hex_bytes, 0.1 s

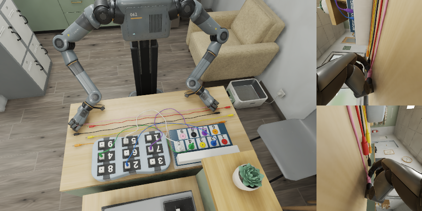R -484 938 455, -76 63 -16, 2 -23 -97, 5, tips 17 31 108, 25 62 109, 6 44 75, -13 40 67. L 397 939 611, 77 64 5, -25 23 94, 4, tips 17 -31 108, 25 -61 109, 6 -44 75, -13 -40 67. Base. Camera 945, 2 84 54, 100 -3 0

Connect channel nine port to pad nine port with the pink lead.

800800800800800800FCE8008008007FE7F0805800800800800800800800800800800800800FED8008008007F18167FD800800800800800800800800800
